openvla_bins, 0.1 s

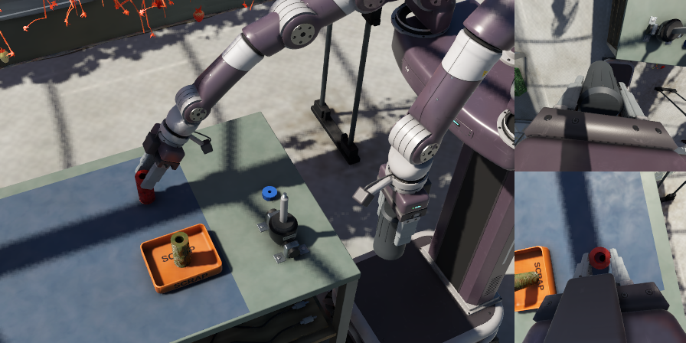R -254 12 1586, -53 70 49, -37 -70 61, 36. L 249 95 1265, 0 66 75, -32 -71 62, 59. Base. Camera 1278, 0 -66 -75

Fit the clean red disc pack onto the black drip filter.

136 121 116 128 126 126 1 128 128 128 128 128 128 122 128 128 128
